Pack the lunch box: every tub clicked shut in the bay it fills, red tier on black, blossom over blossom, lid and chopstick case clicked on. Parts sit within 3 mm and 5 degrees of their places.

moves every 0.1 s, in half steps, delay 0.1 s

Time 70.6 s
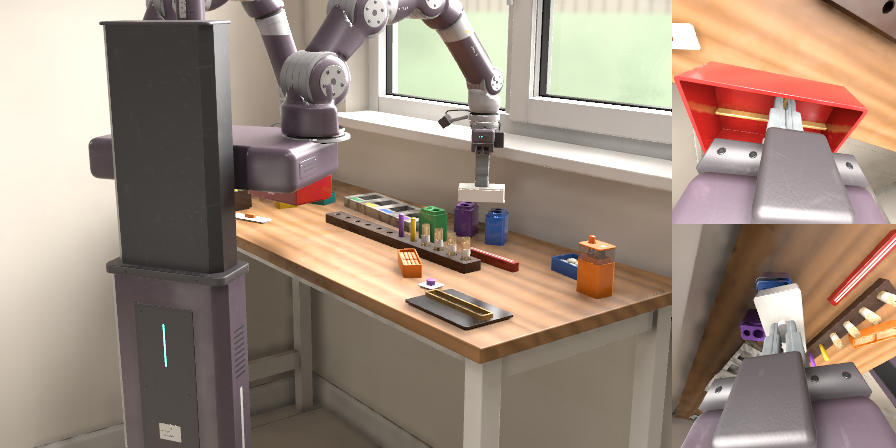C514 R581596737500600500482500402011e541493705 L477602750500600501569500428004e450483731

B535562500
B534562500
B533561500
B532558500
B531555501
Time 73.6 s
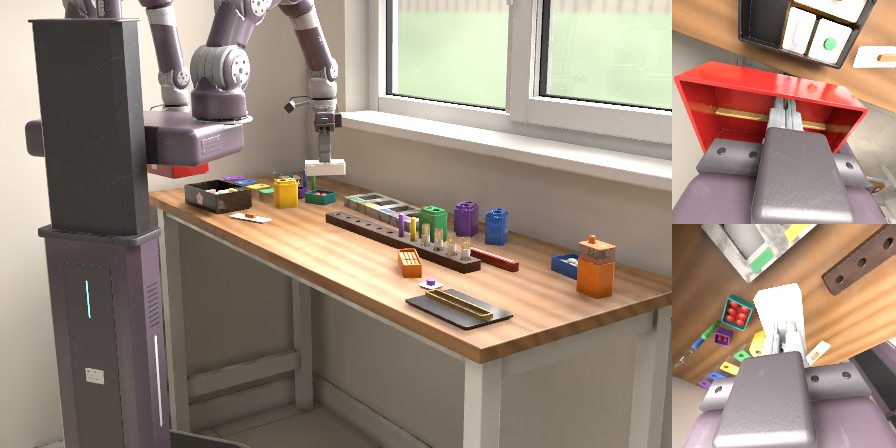C514 R490596814501600500510500400011e469485777 L396600816501600501567500426004e383476799

R390496543500472500500 L404490512500504500500
R389496542501470502500 L404490512
R389496542501470502500 L404490512500502503500
R391496542501472502500 L404492512500504503500
R390498543501474502500 L405492514
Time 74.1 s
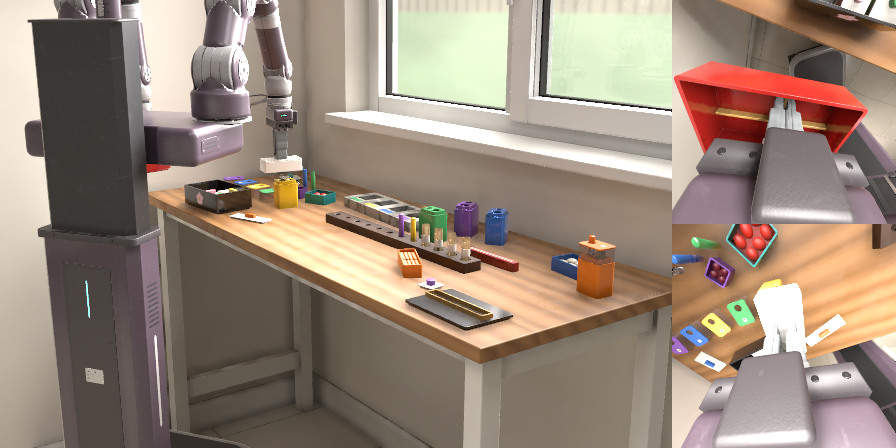C514 R461596826501600500536499407011e452485783 L371598820501600500565500424004e366473803

R388496545501474502500 L405490514501502502500
R386496541500474503500 L407490513501502502500
R387498543500478503500 L411490512
R391502542501480502500 L418490512500502503500
R405510537501486502500 L434492509
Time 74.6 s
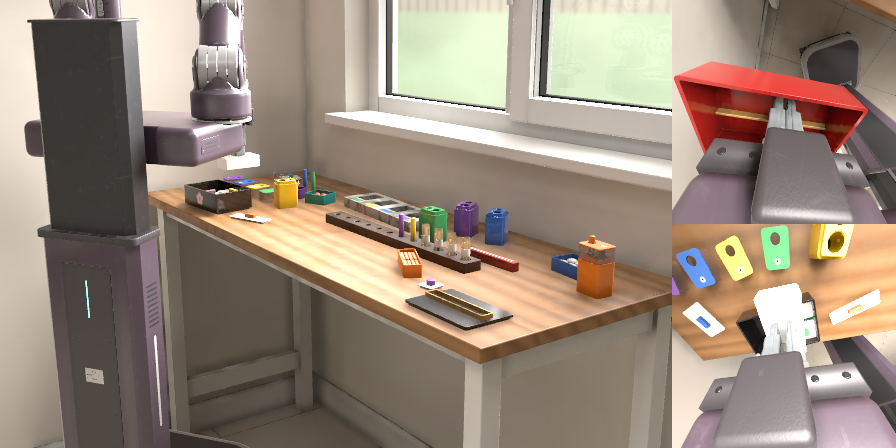C514 R431595837501600499556499417011e435490789 L346596824501600500564500423004e348472805

R423516528501490502500 L450494507
R452516516 L468494504
R478512507 L483494500
R494506502 L494496499
hold
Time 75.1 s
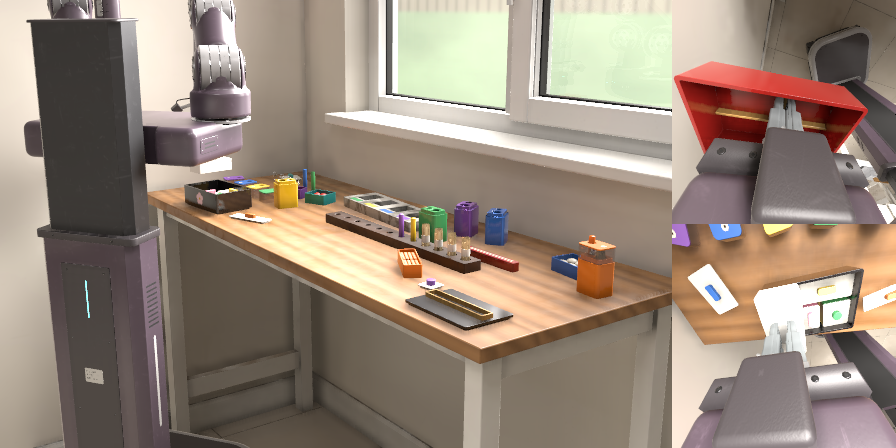C514 R414599844501600500562499422011e425497793 L334596826500600500563500422004e340472804

hold
hold
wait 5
R505498496 L505496496
R506498495
hold
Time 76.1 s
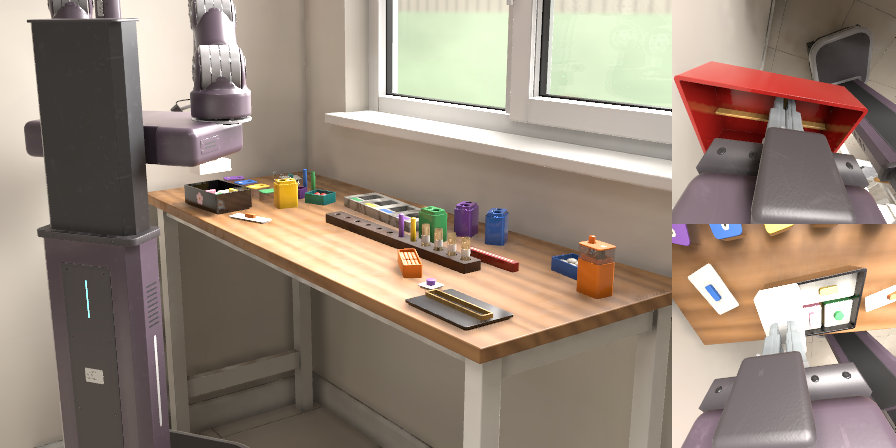C514 R414600844500600500562500422011e425498793 L334596826500600500563500422004e340472804

L502496496
L500496497
hold
R495502494500498500500
R489512488
R486524488
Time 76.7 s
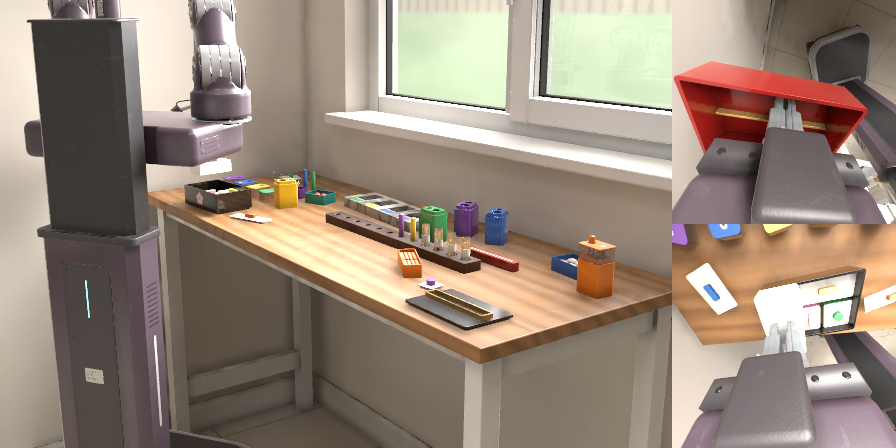C514 R413600844500600499563499422011e425498793 L334595826500600500563500422004e341472804

R490536490
R495540494501498502500
R499540496
R502536499
R502536499
